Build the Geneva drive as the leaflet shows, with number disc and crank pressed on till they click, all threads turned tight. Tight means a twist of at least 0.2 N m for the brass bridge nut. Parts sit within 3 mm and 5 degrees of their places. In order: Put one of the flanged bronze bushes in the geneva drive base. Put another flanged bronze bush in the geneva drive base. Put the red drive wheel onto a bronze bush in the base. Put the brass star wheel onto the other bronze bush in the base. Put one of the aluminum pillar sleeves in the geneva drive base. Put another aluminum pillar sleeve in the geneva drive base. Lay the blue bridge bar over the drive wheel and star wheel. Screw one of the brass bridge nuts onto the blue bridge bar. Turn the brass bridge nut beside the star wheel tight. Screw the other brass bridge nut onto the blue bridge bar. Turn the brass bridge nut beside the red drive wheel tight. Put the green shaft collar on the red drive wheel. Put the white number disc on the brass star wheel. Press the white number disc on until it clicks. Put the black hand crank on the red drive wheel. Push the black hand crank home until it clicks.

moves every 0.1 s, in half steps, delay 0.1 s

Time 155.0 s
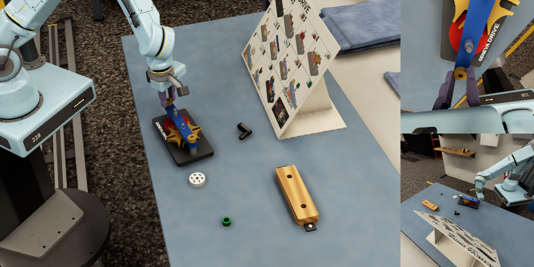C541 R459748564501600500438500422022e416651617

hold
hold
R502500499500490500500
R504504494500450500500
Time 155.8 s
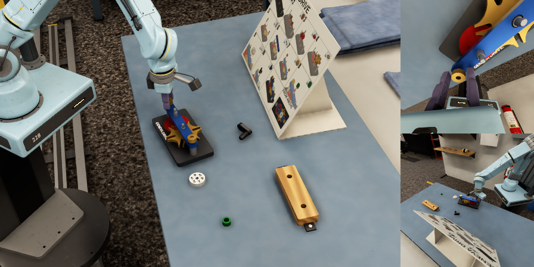C541 R461748563500600499492499400032e415647609

R514498507500388500500
R512500508500386500500
R511500510500386500500
R508500514500386500500
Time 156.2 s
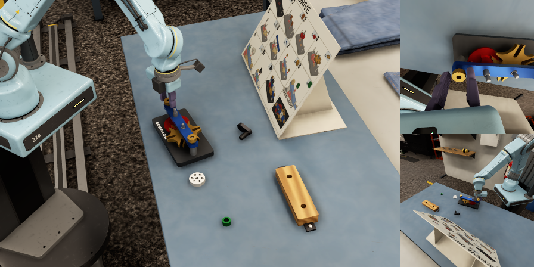C541 R464748564501600499571499430032e413643599

R505500515500386500500
R500500515500386500500
R497500517500388500500
R494500516498388501500
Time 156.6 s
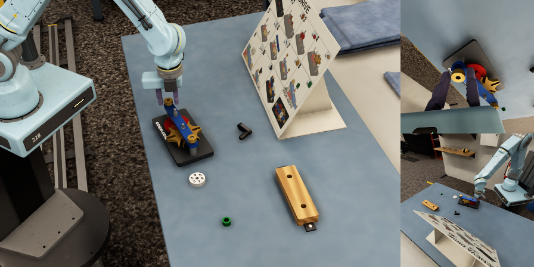C541 R465748567501600500599499510032e410641591

R492500512498386501500
R490500511500384500500
R486500508500386500500
R485500505498388501500
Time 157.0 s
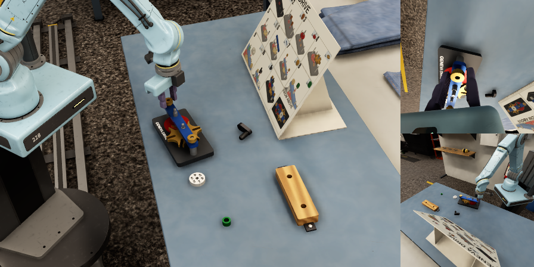C541 R463748570501600499556500583032e407639583

R485500500498386501500
R484500499501386502500
R485500496501386502500
R488500492500386500500
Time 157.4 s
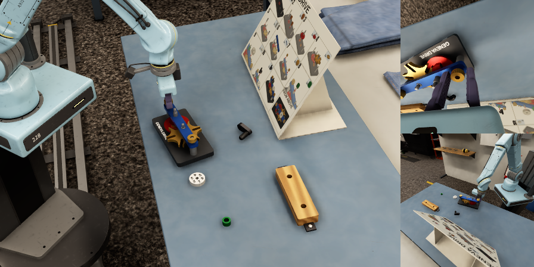C541 R460748570501600499473501596032e404638575

R489500490500388500500
R490500487500388500500
R493500485500386500500
R498500486500390500500
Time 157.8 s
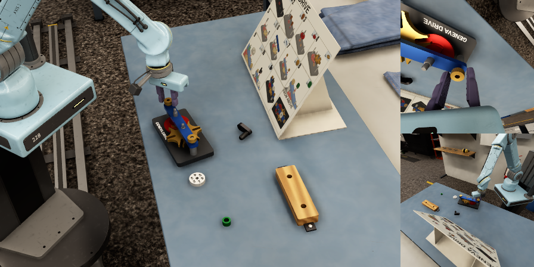C541 R457748568501600499408501540032e401638566

R501500484500390500500
R504500485500392500500
R507500486500394500500
R510500489500394500500
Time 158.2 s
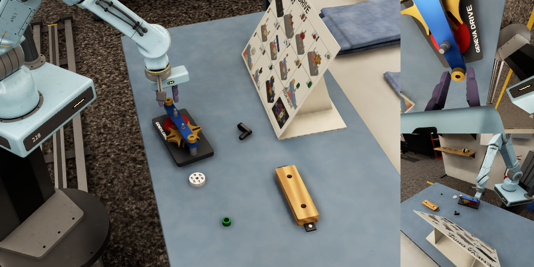C541 R457748565501600499409501458032e399641556

R511500491500396500500
R508500494500424500500
R504500498500464500500
hold
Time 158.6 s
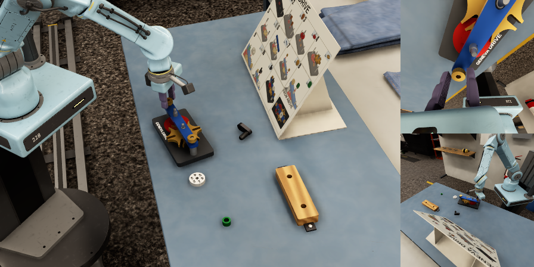C541 R459748563501600500460500408032e398645548

hold
hold
R500500504501502502468
R501498506
R500498504499500503500
